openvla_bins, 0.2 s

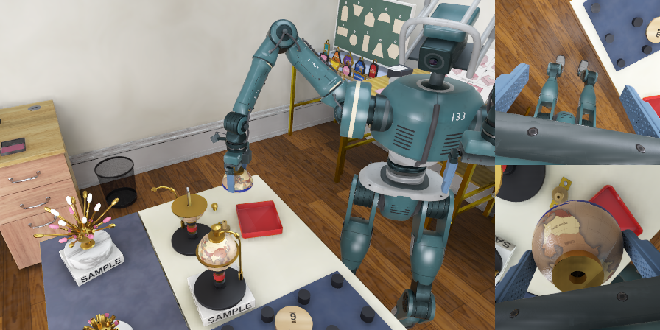R -33 48 1263, 1 83 55, 33 -52 79, 101. L 463 52 762, 1 83 55, -96 -15 24, 110. Base. Camera 1723, -1 -83 -55

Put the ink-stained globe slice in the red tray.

149 142 149 128 139 135 221 128 128 128 128 128 128 255 128 128 128
